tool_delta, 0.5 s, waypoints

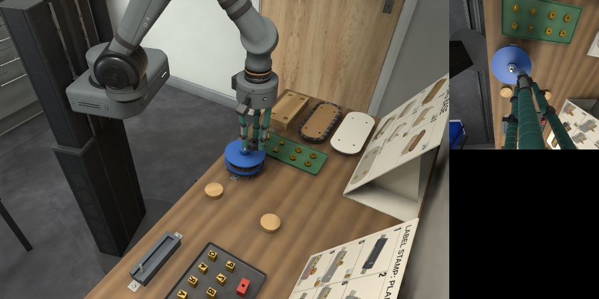R 77 612 712, 1 100 -1, 96 0 28, 34. Base. Camera 746, 0 67 74, 100 1 0

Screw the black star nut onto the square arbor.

R536488516501501489489 B500500500
